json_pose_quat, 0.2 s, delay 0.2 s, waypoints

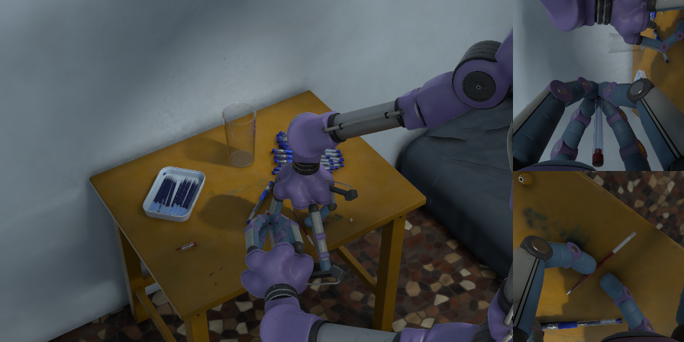R 596 -105 4, 3 5 -100, 63 78 6, 16, tips 0 -18 163, 145 0 158, 0 18 163, -146 0 158. L 550 98 218, 61 -79 -5, -59 -41 -70, 4, tips 0 11 178, 11 0 179, 0 -12 178, -12 1 178. Camera -64 1067 1420, 41 -61 -68, -85 -53 -3
{"right": {"position": [0.596, -0.105, 0.004], "rotation": [0.005, 0.334, 0.942, 0.028], "gripper": 0.016, "thumb": [0.000, -0.018, 0.163], "index": [0.145, 0.000, 0.158], "middle": [0.000, 0.018, 0.163], "ring": [-0.146, 0.000, 0.158]}, "left": {"position": [0.550, 0.098, 0.218], "rotation": [0.051, 0.480, -0.541, 0.688], "gripper": 0.004, "thumb": [0.000, 0.011, 0.178], "index": [0.011, 0.000, 0.179], "middle": [0.000, -0.012, 0.178], "ring": [-0.012, 0.001, 0.178]}}

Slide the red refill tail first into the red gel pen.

{"right": {"position": [0.595, -0.105, 0.001], "gripper": 0.017, "index": [0.146, 0.000, 0.158]}, "left": {"position": [0.551, 0.098, 0.217], "rotation": [0.049, 0.480, -0.544, 0.687], "gripper": 0.000, "thumb": [-0.003, -0.010, 0.163], "index": [-0.019, 0.002, 0.156], "middle": [0.000, 0.014, 0.159], "ring": [0.018, 0.002, 0.156]}}
